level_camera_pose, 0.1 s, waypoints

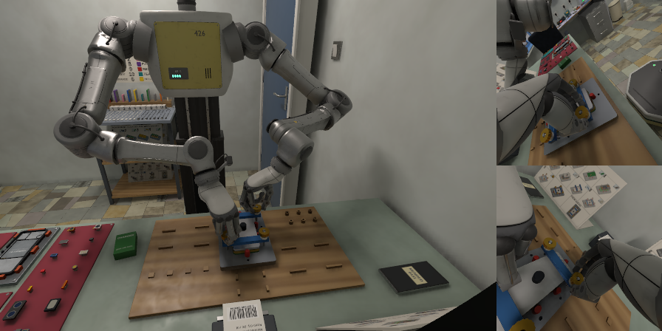R -55 462 510, 1 100 0, 54 0 -84, 23, tips 15 29 134, 26 69 135, 6 69 134, -11 46 61. L 31 463 634, 1 100 -1, 98 0 19, 23, tips 15 -30 134, 25 -70 135, 6 -69 135, -11 -44 65. Base. Camera 544, 0 45 89, 100 -1 0
R486616377501600500554500416023t500500500i500500500m500500500r500500500 L508616408501600499598500519023t500500500i500500500m500500500r500500500 B500500500

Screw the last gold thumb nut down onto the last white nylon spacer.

R486616378499600500597501478024t500501500i499502500m500501500 L508616409500600500557500582023i499501500m500501499 B501500500
